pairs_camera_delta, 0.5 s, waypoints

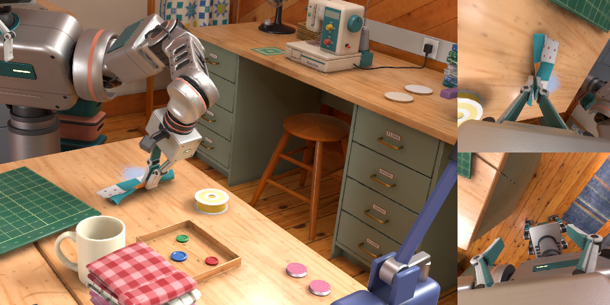R -611 -233 1505, -7 91 41, -98 -13 12, 144. L -168 59 1331, -39 65 65, -59 -72 37, 2. Camera 630, 7 -91 -40

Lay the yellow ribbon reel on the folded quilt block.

L: position x=+17 y=-21 z=-26 rotation rx=+0.1 ry=+0.1 rz=-0.1 grip=+14
